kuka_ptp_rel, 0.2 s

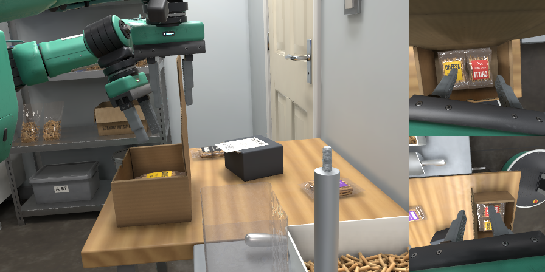R joints 113 40 -94 102 -69 94 -34, 551 -164 1035, -1 5 -100, -99 -13 1, 40. L joints 99 21 -87 119 81 -88 85, 484 -16 943, 31 -10 -94, -23 -97 3, 68. Torso joints 513. Base. Camera 597 -817 1146, 0 96 -26, 100 -2 -7

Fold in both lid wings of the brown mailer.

R: PTP_REL {A1 0.14, A2 -0.61, A3 -0.59, A4 -1.03, A5 0.48, A6 -1.70, A7 3.97}
L: PTP_REL {A1 0.64, A2 3.19, A3 2.20, A4 0.17, A5 4.48, A6 0.26, A7 -10.63}
